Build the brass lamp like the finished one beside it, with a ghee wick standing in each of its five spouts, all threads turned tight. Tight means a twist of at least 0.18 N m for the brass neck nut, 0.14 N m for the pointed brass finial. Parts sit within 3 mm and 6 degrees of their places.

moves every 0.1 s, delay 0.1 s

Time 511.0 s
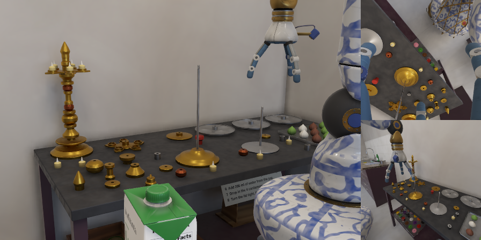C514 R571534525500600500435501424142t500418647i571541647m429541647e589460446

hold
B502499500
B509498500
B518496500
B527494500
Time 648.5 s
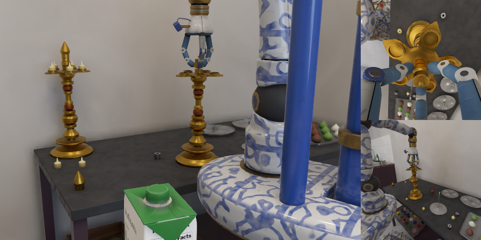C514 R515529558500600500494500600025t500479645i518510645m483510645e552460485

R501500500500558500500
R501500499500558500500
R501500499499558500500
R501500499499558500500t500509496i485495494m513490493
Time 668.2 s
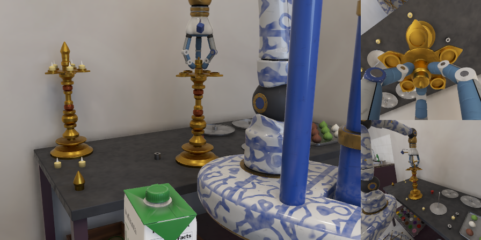C514 R515530558500600500421500561025t500480646i518510645m482511646e552460485

R501499500499554500500
R501499500499554500500t500511495i486493493
R501499500500555499500
R501499499500555499500
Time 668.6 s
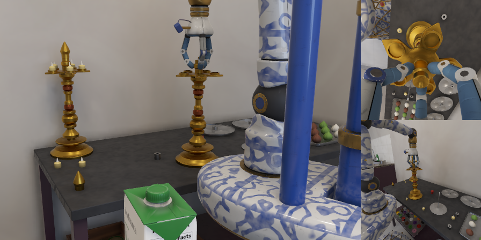C514 R515530558500600500490500599025t500480646i518510645m483511646e552460485

R501499499500554500500
R501499499500554500500
R501499499500554500500
R501499499500554500500t500510496i486495494
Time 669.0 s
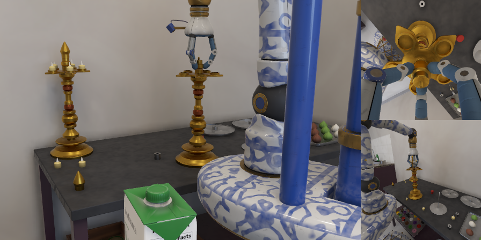C514 R515530558500600500565500576025t500480646i518510645m483511646e552460485

R501499499500555500500
R501499499499555500500
R501499499499554500500
R501499499500554499500
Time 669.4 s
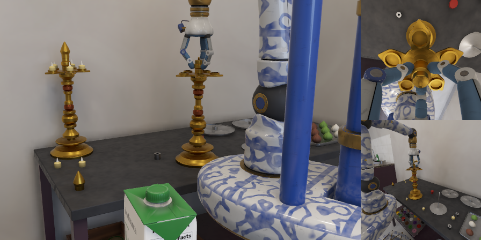C514 R515530558500600500600500504025t500479646i518510645m483511646e552460485

R500499499500553499500i487496494m511490493
R500499499500543500500
R500499499500531500500m511490494
R500499499500517500500t500510496i488496495
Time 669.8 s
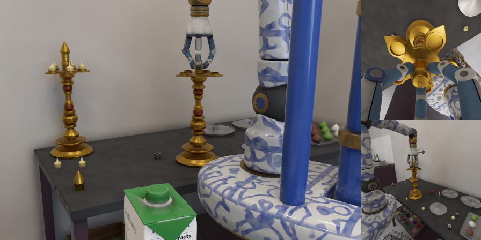C514 R515530558500600500577500436025t500479646i518510645m482510646e552460485

Rm511491494
hold
hold
Rt500505498i494498498m506495497
R500499499500497500500t500499500i499500500m501500500
